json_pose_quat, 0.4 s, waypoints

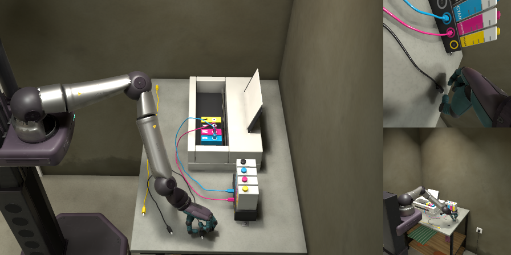R 607 -209 23, 7 -52 -85, 99 13 0, 15, tips 18 26 106, 17 68 107, 7 44 74, -10 40 66, -22 39 60. Base. Camera 563 -1030 1448, 1 69 -73, 100 -1 0
{"arm": {"position": [0.607, -0.209, 0.023], "rotation": [0.205, 0.634, 0.723, -0.181], "gripper": 0.015, "thumb": [0.018, 0.026, 0.106], "index": [0.017, 0.068, 0.107], "middle": [0.007, 0.044, 0.074], "ring": [-0.010, 0.040, 0.066], "little": [-0.022, 0.039, 0.060]}, "base": [0.000, 0.000, 0.000]}

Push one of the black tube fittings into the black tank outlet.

{"arm": {"position": [0.605, -0.204, -0.001], "rotation": [0.243, 0.624, 0.711, -0.214], "thumb": [0.018, 0.025, 0.106], "little": [-0.021, 0.039, 0.060]}}
